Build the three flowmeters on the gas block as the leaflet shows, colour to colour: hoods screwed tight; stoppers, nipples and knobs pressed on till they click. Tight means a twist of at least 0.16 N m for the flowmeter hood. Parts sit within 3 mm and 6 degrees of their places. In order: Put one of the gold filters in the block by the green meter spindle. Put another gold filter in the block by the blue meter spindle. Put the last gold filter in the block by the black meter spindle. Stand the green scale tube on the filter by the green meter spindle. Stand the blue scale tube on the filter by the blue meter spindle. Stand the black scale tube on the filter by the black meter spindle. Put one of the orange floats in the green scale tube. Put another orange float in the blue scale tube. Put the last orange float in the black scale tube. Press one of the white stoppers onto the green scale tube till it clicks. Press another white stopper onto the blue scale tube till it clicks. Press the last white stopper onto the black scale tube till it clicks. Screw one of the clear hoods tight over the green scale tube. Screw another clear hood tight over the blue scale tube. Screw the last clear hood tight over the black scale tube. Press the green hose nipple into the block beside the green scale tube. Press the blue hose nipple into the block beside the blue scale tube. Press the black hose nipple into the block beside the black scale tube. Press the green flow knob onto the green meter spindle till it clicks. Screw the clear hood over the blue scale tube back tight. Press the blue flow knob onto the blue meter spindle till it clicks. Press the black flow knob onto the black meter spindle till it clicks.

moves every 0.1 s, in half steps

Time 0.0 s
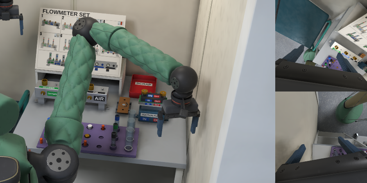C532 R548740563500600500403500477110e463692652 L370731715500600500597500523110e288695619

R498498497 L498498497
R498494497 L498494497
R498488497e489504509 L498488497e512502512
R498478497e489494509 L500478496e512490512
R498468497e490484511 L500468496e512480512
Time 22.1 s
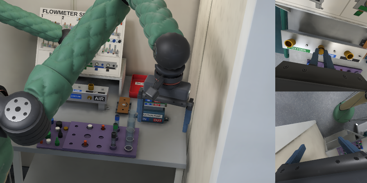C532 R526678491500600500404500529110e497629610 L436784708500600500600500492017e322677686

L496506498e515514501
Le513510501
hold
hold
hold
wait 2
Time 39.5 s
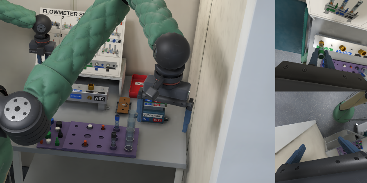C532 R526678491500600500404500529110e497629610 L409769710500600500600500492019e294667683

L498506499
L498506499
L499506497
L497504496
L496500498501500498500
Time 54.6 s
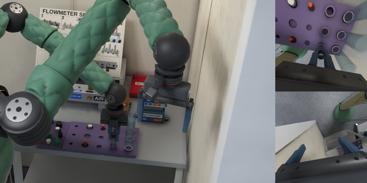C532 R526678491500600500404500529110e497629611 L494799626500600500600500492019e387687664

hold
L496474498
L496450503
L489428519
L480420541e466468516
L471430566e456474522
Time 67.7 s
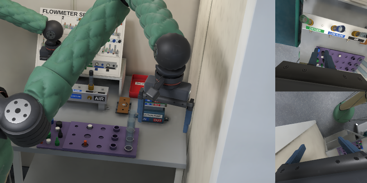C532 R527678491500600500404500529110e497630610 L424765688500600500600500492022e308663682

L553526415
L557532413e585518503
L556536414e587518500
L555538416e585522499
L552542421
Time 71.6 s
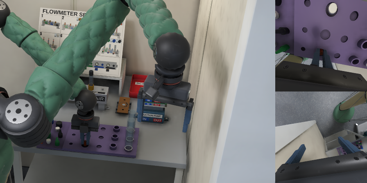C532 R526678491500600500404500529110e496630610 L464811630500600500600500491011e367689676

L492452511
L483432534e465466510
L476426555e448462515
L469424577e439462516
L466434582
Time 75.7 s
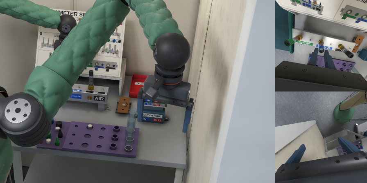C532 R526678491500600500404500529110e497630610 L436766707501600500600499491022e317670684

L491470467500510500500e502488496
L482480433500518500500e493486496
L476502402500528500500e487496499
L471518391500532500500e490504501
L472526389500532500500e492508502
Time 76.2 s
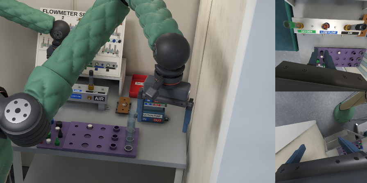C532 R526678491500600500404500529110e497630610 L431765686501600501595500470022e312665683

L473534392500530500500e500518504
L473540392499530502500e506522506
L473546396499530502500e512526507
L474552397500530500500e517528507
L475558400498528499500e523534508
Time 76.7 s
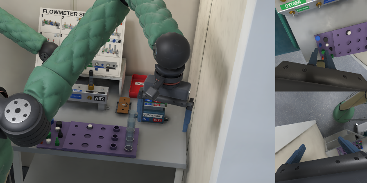C532 R526678491500600500404500529110e497630610 L425778658501600501584500445022e313668684

L477562405497526501500e527536508
L475564409499526502500
L477566410500526500500
L479562418500524500500
L480562428500522500500e540544506
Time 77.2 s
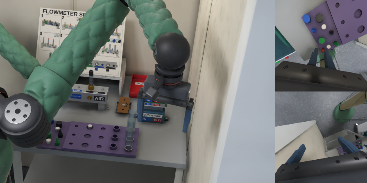C532 R526678491500600500404500529110e497630610 L419796635500600500569500427022e321678686

L487550449500514500500e535536503
L491540470e520532504
L495522488498502499500
L496504498
hold
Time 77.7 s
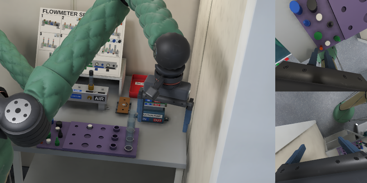C532 R527678491500600500404500529110e497630610 L418803630500600500565500424022e325683686

hold
L499516497
L499536497
L498540499
L497530501
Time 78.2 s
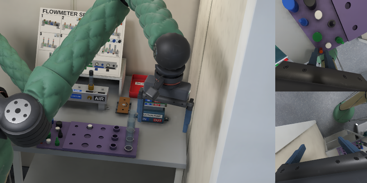C532 R527678491500600500404500529110e497630610 L418810630500600500565500424022e327688687

L498516499
hold
hold
L498496499500500500496
hold
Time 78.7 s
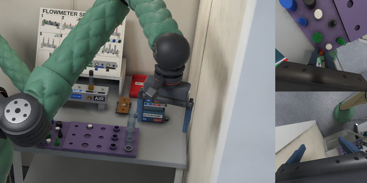C532 R526678491500600500404500529110e497630610 L418811630500600500565500424022e327690687

hold
L496498498500500500496
hold
L497498496500500500496
hold
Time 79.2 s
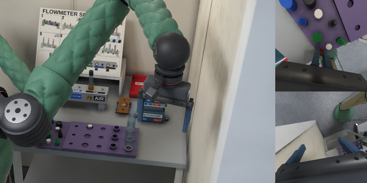C532 R526678491500600500404500529110e497630610 L418811630500600499565500424011e327690687

L498496499503500499497
hold
L498498499500500500500
hold
hold
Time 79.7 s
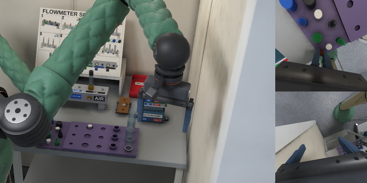C532 R526678491500600500404500529110e497630610 L418811630500600500565500424011e327690687

hold
L502476505500498500500e498482499
L509452516500496500500e495468497
L524438540500488500500e488464498
L537434566500480500500e485468499
L545436580500476500500e490472497
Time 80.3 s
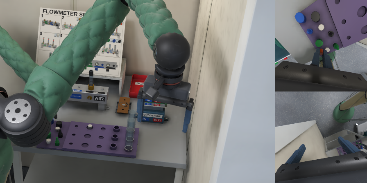C532 R526678491500600500404500529110e497630610 L423800638500600500571500430011e325682686

L549438586500474500500e497478496
L548444583500474500500e504486497
L548442583501474498500e508488498
L549442582501476498500e514486496
L548440583501476498500
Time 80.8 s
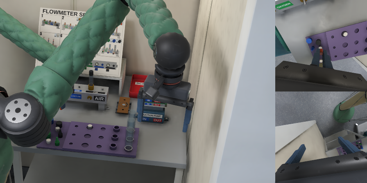C532 R526678491500600500404500529110e497630610 L437785661500600500586500448011e325675685

L550440584502474501500
L548444583502474501500
L548442583501474498500e534498496
L546442582501476498500e540496494
L546442582501476498500e542498494
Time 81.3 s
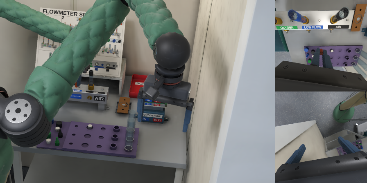C532 R527678491500600500404500529110e497630610 L449772682500600500595500468011e331672683

L546444582500476500500e552502492
L547448581500476500500
L544456574503478499500
L530480553503484499500
L513502530501490498500
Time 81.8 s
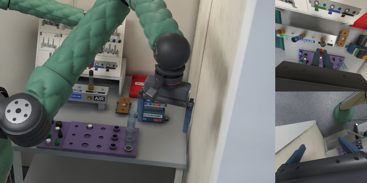C532 R527678491500600500404500529110e497630610 L463759704500600500599500490011e341671681

L505508512
hold
hold
L496496498502500501500
hold
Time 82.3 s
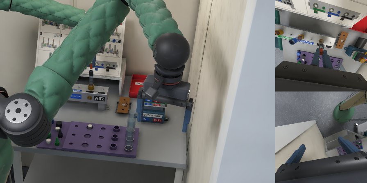C532 R526678491500600500404500529110e497629610 L464761706500600500600500492011e342673681

L498498499
L497504501
L497508501e516518500
L496508500e516516500
L496506498e514514499
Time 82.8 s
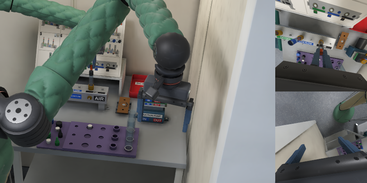C532 R526678491500600500404500529110e497629610 L464762706500600500600500492011e343673681

L496506498
L496504498
L496502498
hold
hold
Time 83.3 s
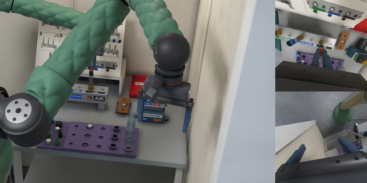C532 R526678491500600500404500529110e497630610 L464764706500600500600500492011e343674681

hold
L498502499501500498495
L498508499
L496506498
L496502498500500500511
hold
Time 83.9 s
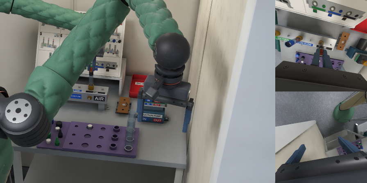C532 R526678491500600500404500529110e497629610 L464766706500600501600500492011e343675682

hold
hold
L496494495
L489484487
L481474472500500500507
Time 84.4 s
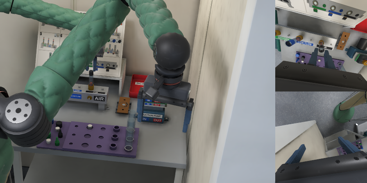C532 R527678491500600500404500529110e497629610 L463765705500600501600500492022e342674682

L466486442e478488502
L450508416e469488503
L443528405e465498506
L445540406e474510506
L447550409e478514506
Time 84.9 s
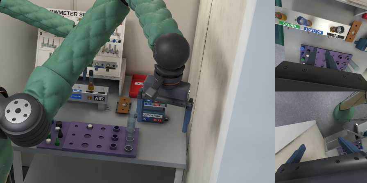C532 R526678491500600500404500529110e497630610 L451769685501600501600500492029e332669683

L451558414e487522507
L453564419e491530509
L452570421e498534508
L455572425e501532507
L458574427e508538507
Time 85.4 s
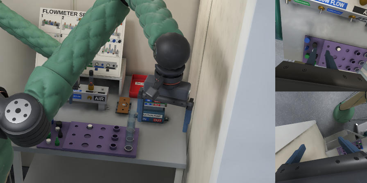C532 R527678491500600500404500529110e497630610 L440785666500600501600500492029e328673684

L463572434e512542507
L468566446e512544507
L477554462e511540506
L486540479e511534504
L492520489
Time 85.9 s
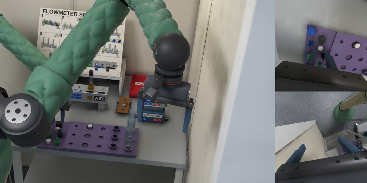C532 R526678491500600500404500529110e497630610 L432803652500600501600500492029e330681685

hold
hold
L497496501
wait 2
L498498499
L499498502
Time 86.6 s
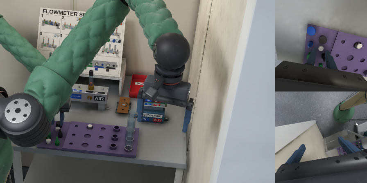C532 R526678491500600500404500529110e497630610 L432804652500600500600500492029e330682685

hold
L498498499
hold
hold
L496514495
L496532495
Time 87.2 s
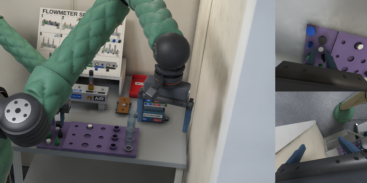C532 R526678491500600500404500529110e497630610 L432806652500600501600500492029e331683685

L496536495
L496526498
L498512499
hold
hold
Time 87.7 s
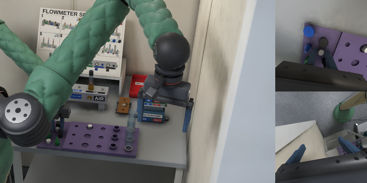C532 R526678491500600500404500529110e497630610 L432812652500600500600500492029e332687686

L496496498500500500471
hold
hold
hold
hold
hold
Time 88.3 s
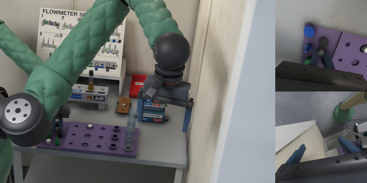C532 R526678491500600500404500529110e497630610 L432812652500600500600500492018e332687686

L498476499e501490498
L495454504e492474498
L487432525e473466499
L479420543e454462500
L471420562e444464499
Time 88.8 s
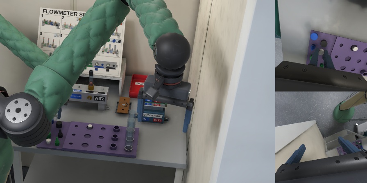C532 R527678491500600500404500529110e497629610 L430799657500600501600500492018e325678685

L469426570e442470498
L469432574e445476497
L467434577e450478495
L466436579e450482495
L467438577e453484495
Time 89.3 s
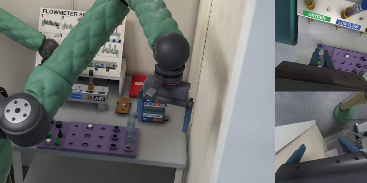C532 R526678491500600500404500529110e497630610 L421780679500600500600500492018e308669684

L465438577e457490495
L464438578e460490494
L463436580e463488493
L465440577e473492495
L469444574e477498496
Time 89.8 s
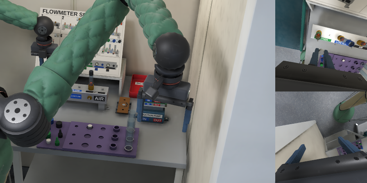C532 R526678491500600500404500529110e497630610 L412764701500600500600500492018e296664682

L471452569e485502499
L478480548e496510503
L486502526e506516506
L492508511
hold
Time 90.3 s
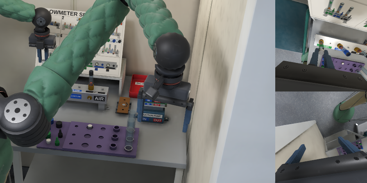C532 R527678491500600500404500529110e497630610 L409761710500600500600500492018e292664681

hold
hold
hold
hold
L497498496
hold
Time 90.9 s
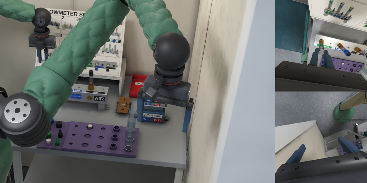C532 R526678491500600500404500529110e497630610 L409761710500600500600500492018e292664681

hold
hold
L498502499
L498506499
L498510499
L498508499501500498500
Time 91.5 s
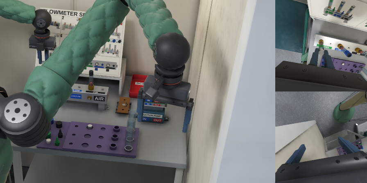C532 R526678491500600500404500529110e497630610 L409763710500600500600500492018e292665681

L498506499
L496506498
hold
hold
hold
L499502497
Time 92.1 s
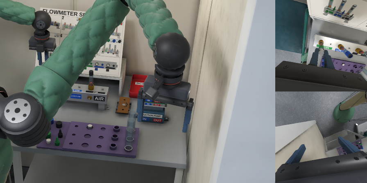C532 R526678491500600500404500529110e497630610 L409765710501600501600499492018e292666682

L499506497
L498510499
L498510499
L496516498
L496520498
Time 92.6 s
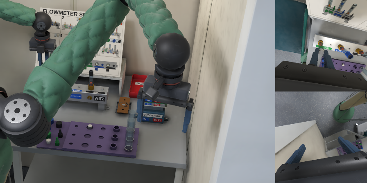C532 R526678491500600500404500529110e497630610 L409766710501600501600499492018e293667682

hold
L496520498
hold
hold
hold
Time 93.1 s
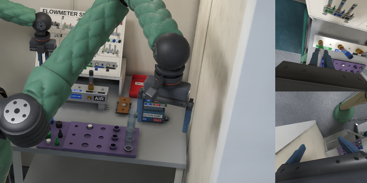C532 R526678491500600500404500529110e497630611 L409766710501600501600499492018e293667682

L495510497e511508504
L495504497e508504502
L496500498
L495500497500500500511
L496498495
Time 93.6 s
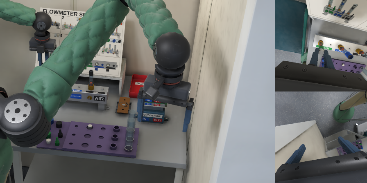C532 R527678492500600500404500529110e497630610 L409766710501600500600499492018e293667682

hold
hold
L499494497
L500476496
L509460487
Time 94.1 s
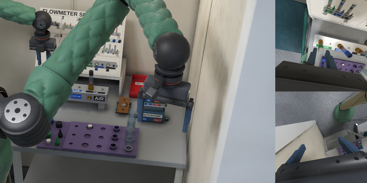C532 R526678491500600500404500529110e497630610 L409765710501600500600499492029e292666682

L535458465e538484501
L564468442e566484504
L580480430e581492506
L582494426e586500506
L579508427e587510507
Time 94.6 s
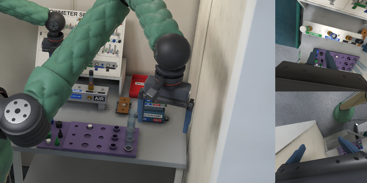C532 R527678491500600500404500529110e497630610 L428758693500600501600500492029e307660681

L575518429e587518507
L572536432e590526506
L568550435e591534504
L561560442e589542503
L560572444500500500500e589554503
